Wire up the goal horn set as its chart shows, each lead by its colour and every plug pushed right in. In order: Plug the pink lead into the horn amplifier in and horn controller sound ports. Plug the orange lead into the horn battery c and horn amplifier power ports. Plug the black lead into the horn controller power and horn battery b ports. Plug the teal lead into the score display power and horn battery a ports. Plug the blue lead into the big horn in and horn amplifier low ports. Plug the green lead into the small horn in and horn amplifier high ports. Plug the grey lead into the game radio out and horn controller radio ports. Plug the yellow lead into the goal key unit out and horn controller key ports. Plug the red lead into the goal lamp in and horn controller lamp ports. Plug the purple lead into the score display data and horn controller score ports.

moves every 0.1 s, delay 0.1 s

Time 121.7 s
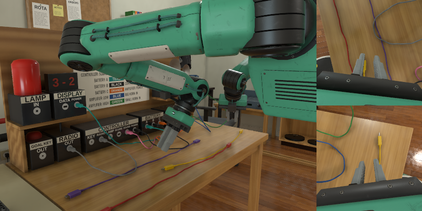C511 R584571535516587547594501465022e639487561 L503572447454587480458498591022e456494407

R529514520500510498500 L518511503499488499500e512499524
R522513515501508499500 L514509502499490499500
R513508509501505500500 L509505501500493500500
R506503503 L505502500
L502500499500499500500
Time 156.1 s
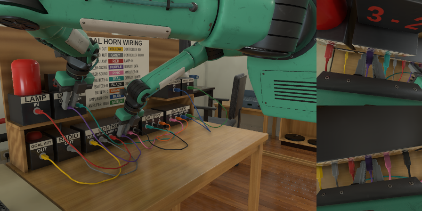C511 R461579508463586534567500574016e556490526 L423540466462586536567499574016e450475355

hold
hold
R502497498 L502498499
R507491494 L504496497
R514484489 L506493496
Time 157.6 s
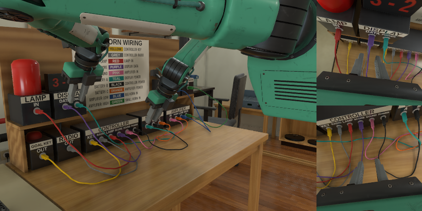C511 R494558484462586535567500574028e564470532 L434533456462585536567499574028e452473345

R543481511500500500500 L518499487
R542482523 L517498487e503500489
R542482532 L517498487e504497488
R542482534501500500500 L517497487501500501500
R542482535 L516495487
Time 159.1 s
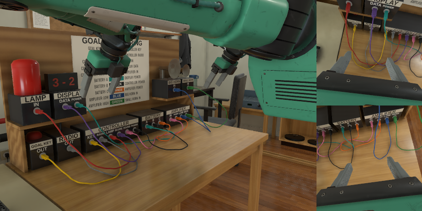C511 R557530526460584537568500574086e653458555 L456525437460584537567500574086e459473326

R515492537e542520490 L511499491
R505496532501500500500e523510493 L509500492
R499498524e510504497 L506500493
R498499513 L504500496
hold
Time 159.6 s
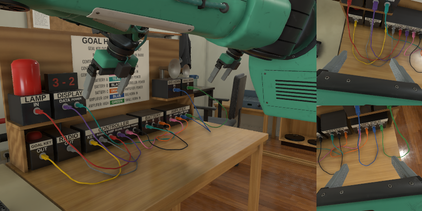C511 R564527544460584537567499574106e674468551 L461525432460584537567500574105e461474322

hold
L501499499
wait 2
R500499499
R500499498 L500500498
hold
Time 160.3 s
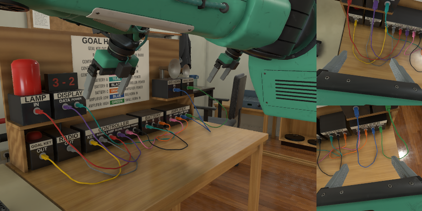C511 R564527545460584538568499574106e674468551 L461525432460584537567500574105e461474322

hold
hold
hold
hold
hold
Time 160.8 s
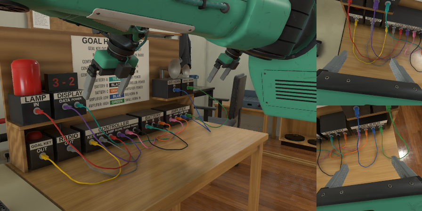C511 R564527545460584538568499574106e674468551 L461525432460584537567500574105e461474322

hold
hold
hold
hold
hold
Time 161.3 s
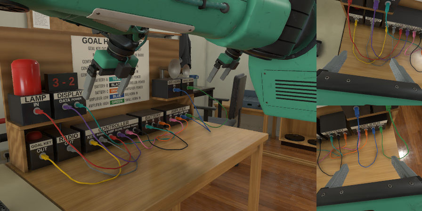C511 R564527545460584538568499574106e673468551 L461525432460584537567500574105e461474322

done
